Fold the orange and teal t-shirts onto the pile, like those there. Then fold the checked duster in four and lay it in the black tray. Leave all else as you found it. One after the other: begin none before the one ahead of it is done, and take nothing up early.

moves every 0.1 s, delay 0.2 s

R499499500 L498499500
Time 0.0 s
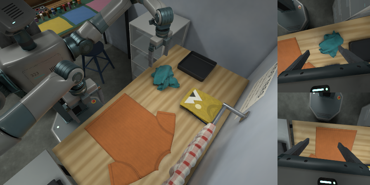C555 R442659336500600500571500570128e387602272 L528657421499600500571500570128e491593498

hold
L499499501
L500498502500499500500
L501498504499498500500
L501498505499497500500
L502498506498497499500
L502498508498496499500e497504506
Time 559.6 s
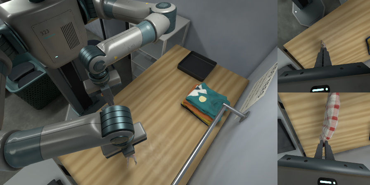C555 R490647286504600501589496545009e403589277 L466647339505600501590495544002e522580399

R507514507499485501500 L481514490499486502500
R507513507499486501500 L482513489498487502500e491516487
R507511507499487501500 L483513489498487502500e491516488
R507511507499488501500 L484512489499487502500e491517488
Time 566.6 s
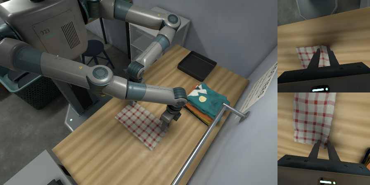C555 R536702333490599489566514574032e459617350 L490702373491599490566513574031e541616449

hold
hold
hold
hold
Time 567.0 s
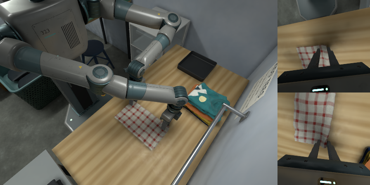C555 R536700333490599489566514574032e459616350 L490700374491599490566513574031e542615449

R495488500501502499500e493501478 L499490500499501500500
R493479500501503498500e490498460 L499482501499502500500
R491473498501504498500e487494455 L500477501499504500500
R489474498501505498500 L499478501499505499500
R488479499502507498500 L499482501499507499500
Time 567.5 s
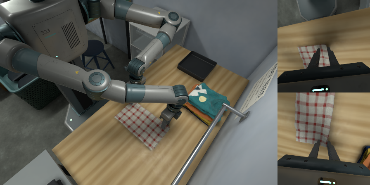C555 R535696333491599490567513573032e457616343 L491697374491599489567514573031e542613450

R487483500502510498500 L499487501499510499500
R485486499502512497500 L499490500499513498500
R482488498502513497500 L499491500499514498500
R479488498503514497500 L498491500498515498500e501489499
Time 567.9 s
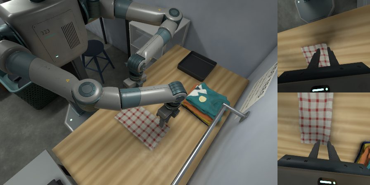C555 R532690333493599492574510566032e452613329 L491691374490599489574515566031e543609451

R477488498503516497500 L498491500498516498500e501491500
R474488498503517497500 L498491501498518498500e501490500
R471489498503518497500 L497491501498519497500
R468489499503518496500 L498492501498520497500
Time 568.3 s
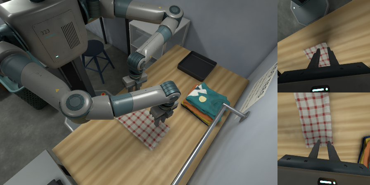C555 R525686332496600496585505552032e446613317 L491688374491599488585514551031e543606451

R466490499503519496500 L498493500497520497500
R464492500503520496500 L498494500497521497500
R464493501503521496500 L497495501497521497500
R464495503504521496500 L497496501498522497500
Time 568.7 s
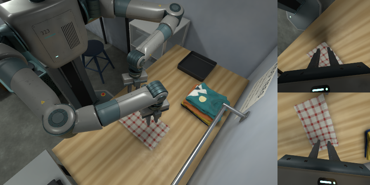C555 R515682332501600499595499532032e436615304 L490686374491599488595512529031e543603451

R465496505504521497500 L498497501498522497500
R466499507504522498500 L498498500497522497500
R467499509505522498500 L498499500497522496500
R466501511505522499500e475519487 L497500501497521496500
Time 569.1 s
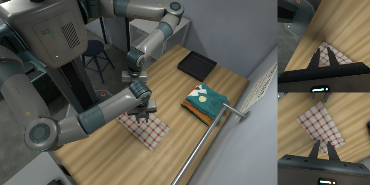C555 R503681333506600502600494507032e424618294 L490685374491599487599510502031e544602451

R466502512505522499500e475519488 L497501500497521496500
R466503513505522499500 L496502500497520496500
R467504515505521499500 L497503500497519496500
R469505515505520499500 L497503500498518496500
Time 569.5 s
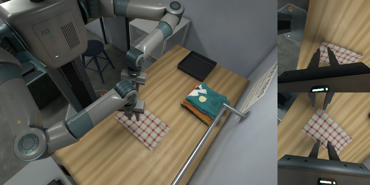C555 R492682337510599505598492480032e415623288 L489685374491599485597505476031e544602452

R471505515505519499500 L497504500498518497500e500497497
R474506515505518499500 L496504500498517497500
R475506514504517499500 L497505501498516497500
R478507514503516500500 L497504500498515497500
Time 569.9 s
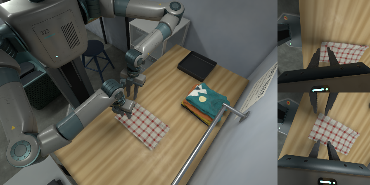C555 R481683342513599508590492457032e407629285 L489687374492598484589500455031e544601451

R480507513503514500500 L497505500498513498500
R482511512502511500500 L497508500499509498500
R483515511502507500500 L497512501499506499500
R485519511501505500500 L497515500499504499500
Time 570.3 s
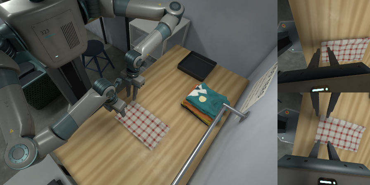C555 R474686347516598509580493440032e402634285 L488689374492598483580497440031e543601450

R486522510501504501500 L497517500499504499500
R487524510501504501500 L497519499500503499500
R488524509501504501500 L498519500500503499500
R492517507 L499513500
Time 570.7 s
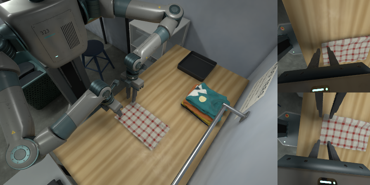C555 R469693351516598510576494435032e399639286 L487694374492598483577495436031e543604450

hold
hold
hold
R499499500
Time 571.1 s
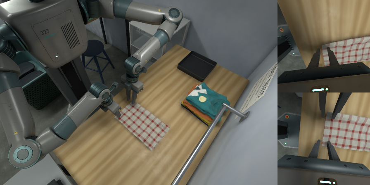C555 R467698353516598510574495433032e396644287 L487698374492598483575495435031e543608449

hold
hold
hold
R499499499
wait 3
R499502501 L499502500
R500506501499500499500 L499505500
R501509501 L499509500
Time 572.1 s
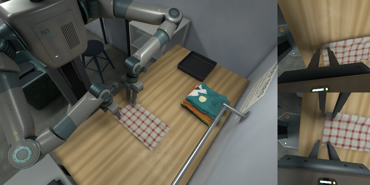C555 R467698352516598510574495433032e396644287 L487698374492598483575495435031e543608449

R502511501499501499503 L499511500499501499503
R502510501499501499500 L499510500
R501509501 L499509500
R500505501499500499500
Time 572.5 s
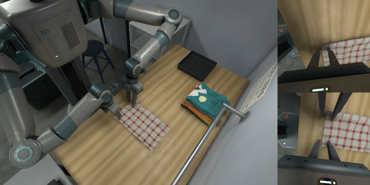C555 R468701352516598509574494433032e396645288 L487701374493598483575494434034e542610449

hold
hold
R499499500
hold
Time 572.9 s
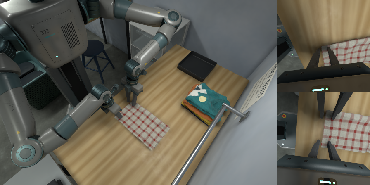C555 R468704353517598508573493432035e396647289 L487704374493598483575494434034e542611449

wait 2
L499500500
R499501500 L499501500
L499502500
R499501501 L499503500
R500501501 L499503500
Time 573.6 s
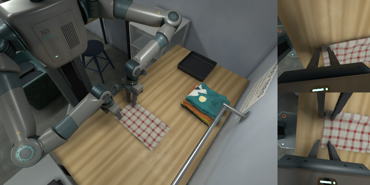C555 R468704353517598508573493433035e396647289 L487704374493598483575494434034e542612449

L499503500
L499503499
R500501500
hold
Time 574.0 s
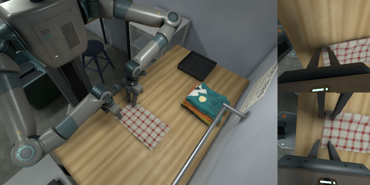C555 R468704353517598508573493433035e396647289 L487705374493598483575494434034e542612449

R501502499 L500502499
R502502498500500500494 L501502498499500499495
R503502498 L502502497
R504501497499500499490 L503502496499500499494
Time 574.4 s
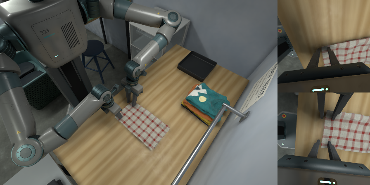C555 R468704353517598508574493433035e396647289 L487705374493598483575494434035e542612448

R503501497 L504502496
R502501497500500500495 L503502496499499500494
R502502497 L504501495
R502502497500500500494 L503501496499500500494
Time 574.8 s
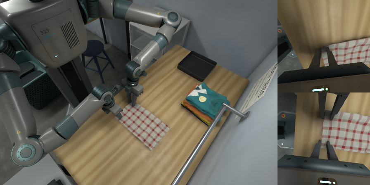C555 R469704352517598508574493433020e396647289 L488705373493598483575494434019e542612448

R502501498 L503502497
R502502498500500500495 L502502498500500499495
R502502498 L502502498
R501502498500500500495 L502502499500500500495
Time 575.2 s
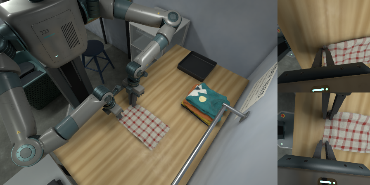C555 R470704351517598508574493433011e396647289 L489705372493598482575493434010e542612448

R501502498500500500495 L502502499500500500495
hold
hold
hold
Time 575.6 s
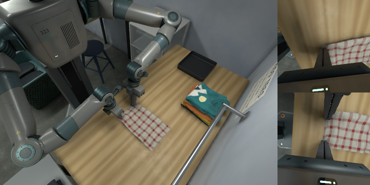C555 R471704351517598508574493433003e397646289 L489705371493598482575493434002e542612448

hold
hold
R499501500
hold
R499502500
hold
hold
hold
hold
L500503500
hold
hold
L500502500
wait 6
L500503500
hold
L500502500
hold
hold
hold
L500503500
hold
L500502500
hold
hold
hold
hold
L500503500
hold
L500502500
hold
hold
hold
L500503500
hold
L500502500
hold
hold
hold
hold
L500503500
hold
L500502500
hold
hold
hold
R499498499 L500497500
R499492499 L501492500
R500485499 L501485500
